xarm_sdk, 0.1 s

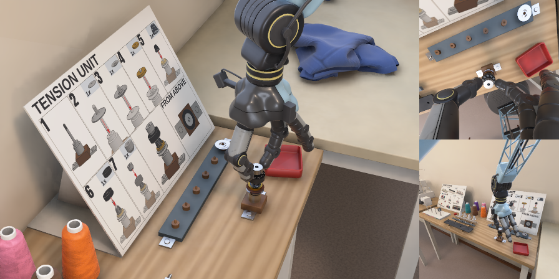R 615 -81 98, 0 -1 -100, -55 -83 0, 25, tips 0 -26 176, 30 109 169, 0 22 178, -30 109 169. Camera 532 808 778, 15 -80 -58, -98 -20 2
arm.set_servo_cartesian([614.7, -80.9, 98.2, 179.8, -0.4, -33.4])
arm.set_gripper_position(139)
arm.move_thumb(0.0, -26.0, 176.3)
arm.move_index(30.3, 109.1, 168.9)
arm.move_middle(0.0, 22.2, 177.7)
arm.move_ring(-30.3, 109.3, 168.8)

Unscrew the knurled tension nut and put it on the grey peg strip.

arm.set_servo_cartesian([614.8, -80.9, 98.3, 180.3, -0.5, -58.4])
arm.set_gripper_position(141)
arm.move_thumb(0.0, -26.1, 176.3)
arm.move_index(30.3, 123.1, 158.9)
arm.move_middle(0.0, 22.8, 177.6)
arm.move_ring(-30.3, 122.3, 158.8)
